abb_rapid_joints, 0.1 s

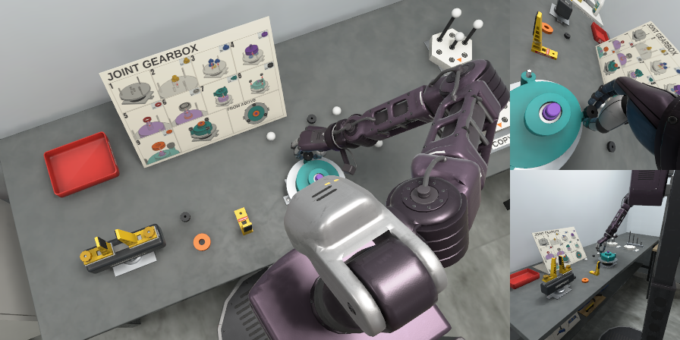R joints 54 60 -118 94 -40 -7 103, 360 -233 104, 0 0 -100, 69 72 0, 24, tips 11 21 105, 21 56 105, 6 58 105, -8 35 47, -18 35 42. Torso joints 927. Base. Camera 73 91 1207, 28 -16 -95, -52 -86 0
MoveAbsJ [54.5,59.7,-118.5,93.6,-39.6,-7.1,103.0], vmax, fine, tool0;
g_MoveTo 23.6;
Set_thumb [11.1,20.9,104.7];
Set_index [20.6,56.1,105.2];
Set_middle [5.6,58.2,104.9];
Set_ring [-8.1,35.0,47.3];
Set_little [-18.3,35.0,42.4];
Set_torso [926.9];
Set_base [0.0,0.0,0.0];

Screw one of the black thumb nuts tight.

MoveAbsJ [48.6,58.1,-103.9,82.9,-46.4,22.7,84.0], vmax, fine, tool0;
g_MoveTo 32.3;
Set_thumb [12.2,16.2,104.2];
Set_index [20.6,61.2,105.2];
Set_middle [5.3,62.0,105.0];
Set_ring [-8.1,34.0,50.3];
Set_little [-18.3,34.0,45.4];
Set_base [0.1,0.0,0.0];
